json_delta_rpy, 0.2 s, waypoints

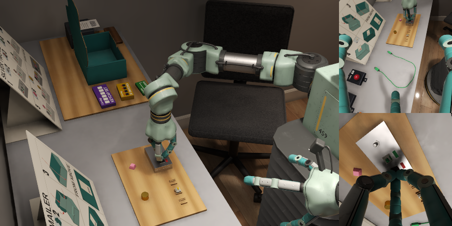R 516 -264 65, 0 0 -100, -44 90 0, 2, tips 0 -7 147, 8 5 148, -9 5 147. L 439 185 343, 33 -76 -56, -82 -53 24, 142, tips 0 82 147, 71 -41 147, -71 -41 147. Base. Camera 887 660 1040, -31 -71 -63, -92 39 0

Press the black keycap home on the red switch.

{"right": {"position": {"x": -0.3, "y": -0.3, "z": -13.2}, "grip": 0.00, "thumb": {"thumb_x": 0.0, "thumb_y": 2.9, "thumb_z": -0.2}, "index": {"index_x": -4.0, "index_y": -3.0, "index_z": -1.0}, "middle": {"middle_x": 5.0, "middle_y": -3.0, "middle_z": -1.0}}, "left": {"position": {"x": 0.0, "y": -0.2, "z": 0.0}, "rotation": {"roll": 0.0, "pitch": 0.1, "yaw": 0.0}}}
